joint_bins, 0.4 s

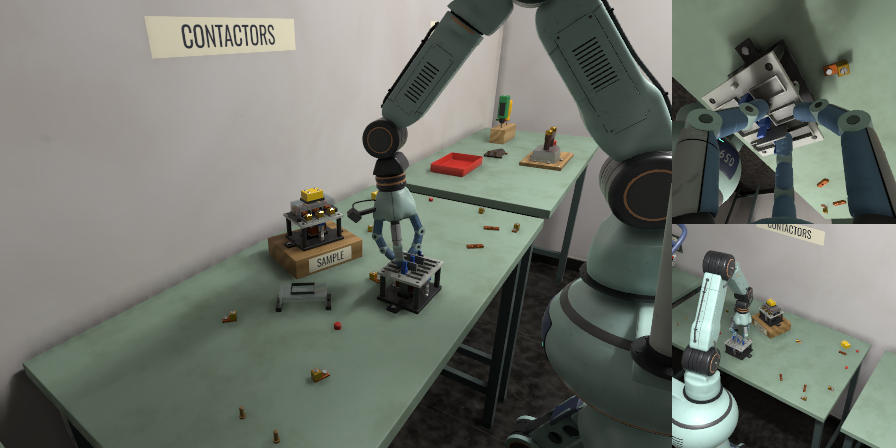R joints -13 20 118 0 44 75, 360 94 86, -16 -1 -99, 46 -88 -7, 31, tips 0 -26 146, 17 9 144, -22 13 146. Torso joints 286. Base. Camera 3 807 512, 54 -74 -41, -81 -58 -3

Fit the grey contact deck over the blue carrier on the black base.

128 128 128 128 128 128 66 129 115 133 130 130 128 116 141 134 128 128 128 128
